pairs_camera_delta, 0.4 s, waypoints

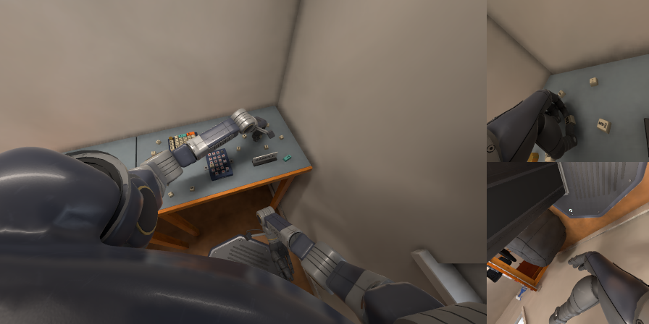R 166 445 645, 34 63 -70, 12 71 70, 96, tips 15 -12 123, 21 106 124, 4 106 125, -13 107 122, -28 104 102. L 75 -123 809, 3 47 88, -52 76 -39, 6, tips 18 -31 107, 19 -60 108, 7 -44 69, -9 -40 62, -21 -40 56. Base. Camera 1439, 0 -52 -86

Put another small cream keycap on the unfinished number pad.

R: position x=-1 y=+0 z=+0 | L: position x=-92 y=+25 z=-45 rotation rx=+0.1 ry=+8.7 rz=+14.4 grip=-6 thumb thumb_x=+0 thumb_y=-2 thumb_z=-2 index index_x=+1 index_y=+5 index_z=-2 middle middle_x=+0 middle_y=+0 middle_z=-4 ring ring_x=-1 ring_y=-1 ring_z=-2 little little_x=+0 little_y=+0 little_z=-2 | base forward=+0 left=+0 turn_left=+0.0
